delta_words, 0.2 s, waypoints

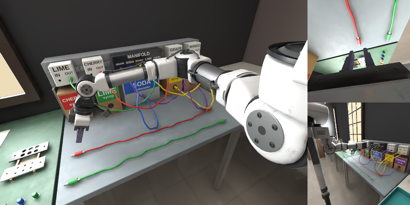R -322 404 405, -38 91 -16, 38 0 -93, 28. Base. Camera 499, -3 54 84, 100 5 0

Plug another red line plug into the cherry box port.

R left 29 down 24 near 16 ccw 5 B500500500
